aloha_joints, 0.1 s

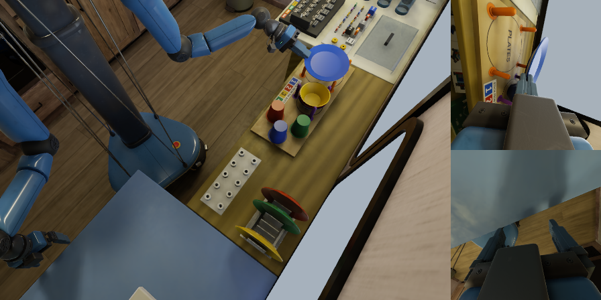R joints 34 7 107 0 -113 -34, 399 -431 806, 0 0 -100, 0 -100 0, 94. L joints 70 9 93 50 -58 28, 407 684 880, 83 37 -42, 42 7 90, 2. Torso joints 630. Base. Camera 800 -15 1671, -33 23 -91, 64 77 -3
[1.220, 0.159, 1.628, 0.879, -1.017, 0.485, 0.02, 0.595, 0.117, 1.862, 0.001, -1.979, -0.595, 1.00, 0.630, 0.000, 0.000, 0.000]

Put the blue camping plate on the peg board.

[1.268, 0.237, 1.451, 0.973, -0.994, 0.434, 0.00, 0.596, 0.117, 1.861, 0.000, -1.979, -0.596, 1.00, 0.630, 0.000, 0.000, 0.000]
